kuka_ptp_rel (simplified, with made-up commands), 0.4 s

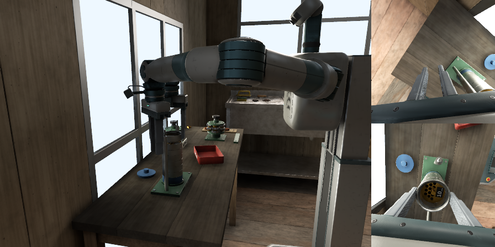R joints 100 -4 -100 75 -78 83 -8, 602 143 1020, 0 0 -100, -100 8 0, 85. L joints 107 54 -107 101 -81 85 -95, 604 360 1029, 0 0 -100, 65 -76 0, 28. Torso joints 730. Base. Camera 354 1205 1323, 17 -96 -23, -98 -17 -1

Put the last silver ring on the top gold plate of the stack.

R: PTP_REL {A1 -0.34, A2 -0.08, A3 -0.21, A4 -0.06, A5 -0.26, A6 -0.27, A7 0.02}
R: GRIP(75.1)
L: PTP_REL {A1 0.04, A2 -0.06, A3 0.04, A4 -0.02, A5 0.05, A6 0.06, A7 0.04}
